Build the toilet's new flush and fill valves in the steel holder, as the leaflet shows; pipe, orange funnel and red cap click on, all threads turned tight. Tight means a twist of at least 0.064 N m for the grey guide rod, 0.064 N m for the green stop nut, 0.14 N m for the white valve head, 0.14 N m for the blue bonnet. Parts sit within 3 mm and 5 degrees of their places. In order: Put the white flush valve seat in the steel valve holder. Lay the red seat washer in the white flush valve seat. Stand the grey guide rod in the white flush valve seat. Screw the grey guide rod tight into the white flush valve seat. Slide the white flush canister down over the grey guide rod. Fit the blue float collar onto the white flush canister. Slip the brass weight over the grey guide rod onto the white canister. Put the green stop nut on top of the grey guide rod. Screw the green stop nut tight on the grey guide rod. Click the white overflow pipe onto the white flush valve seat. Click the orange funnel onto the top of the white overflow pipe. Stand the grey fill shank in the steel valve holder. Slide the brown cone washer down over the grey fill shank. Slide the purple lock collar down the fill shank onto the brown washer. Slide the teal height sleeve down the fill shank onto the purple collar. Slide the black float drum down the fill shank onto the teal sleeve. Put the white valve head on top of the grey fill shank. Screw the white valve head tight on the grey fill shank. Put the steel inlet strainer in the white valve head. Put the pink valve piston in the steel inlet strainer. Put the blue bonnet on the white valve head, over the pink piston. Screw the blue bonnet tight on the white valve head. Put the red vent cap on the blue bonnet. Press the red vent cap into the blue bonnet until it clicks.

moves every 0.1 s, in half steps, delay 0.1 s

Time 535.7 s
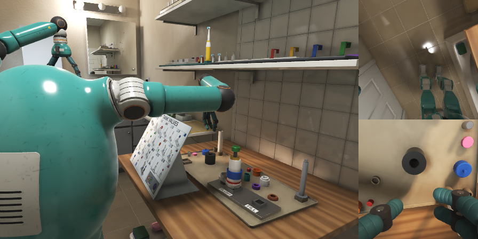C512 R541569535516599507456501590032t500475644i512524646m488524646e535523458 L355504535501600501600499501126t500575645i512426647m488426647e312480484

R553514577506444491500
R553510575506446494500
R547504569506456494500
R537500556504466496500 L500500500
R521498532503480497500
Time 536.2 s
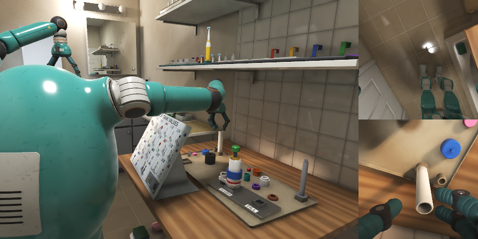C512 R554572555515597519420500560036t500473645i512526647m488526647e524523474 L355504535501600501600499501126t500575645i512426647m488426647e312480484

hold
hold
hold
hold
hold
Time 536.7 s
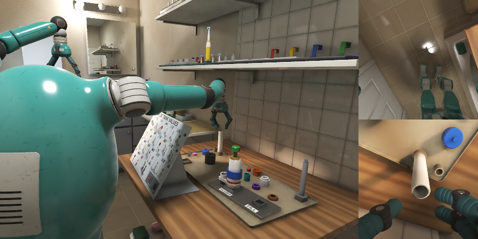C512 R556571558515597521417500556036t500473645i512526647m488526647e523523475 L355504535501600501600499501126t500575645i512426647m488426647e312479484

R499510501
R497520500
R497530500
R499536501
R499532501
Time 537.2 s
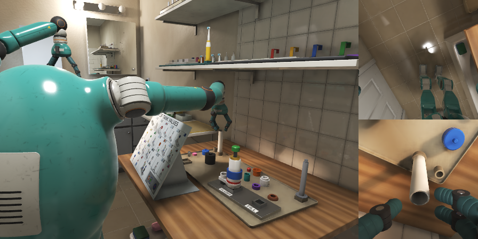C512 R555578558515597521417500556036t500473645i512526647m488526647e523526475 L355504535501600501600499501126t500575645i512426647m488426647e312480484

R500524500
R500512500
R500504500
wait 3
Rt500504500i500496500m500495500
Ri500495500
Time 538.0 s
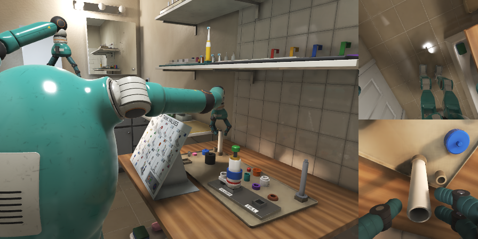C512 R555581558515597521417500556036t500473645i512526647m488526647e523527475 L355504535501600501600499501126t500575645i512426647m488426647e312479484

Rt500504500i500495500m500495500
Rt500504500i500495500m500494500
Rt500504500i500495500m500495500
Rt500504500i500495500m500494500
Rt500504500i500495500m500494500
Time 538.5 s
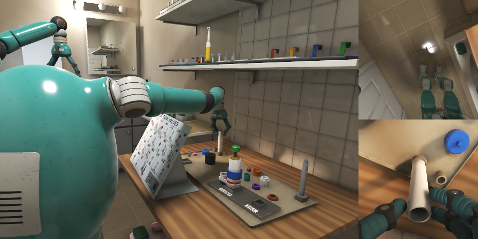C512 R555581558515597521417500556021t500480645i512518647m488517647e523527475 L355504535501600501600499501126t500575645i512426647m488426647e312480484

Rt500499500i500495500m500494500
Rt500510496i500492497m500492497
Rt500522490i500485493m500485493
Rt500530484i500480490m500480489
R500496500t500529485
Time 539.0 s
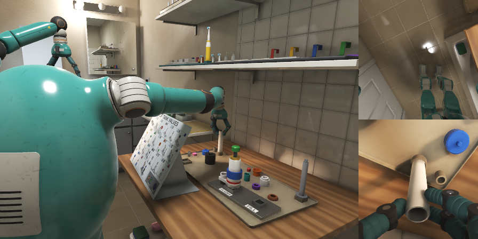C512 R555581558515597521417500556016t500482645i512515646m488514646e523527475 L355504535501600501600499501126t500575645i512426647m488426647e312480484

R500490500t500528486i500479491m500480491
R500474500
R500460497501504499500
R494460480501518499500
R487468459500536500500
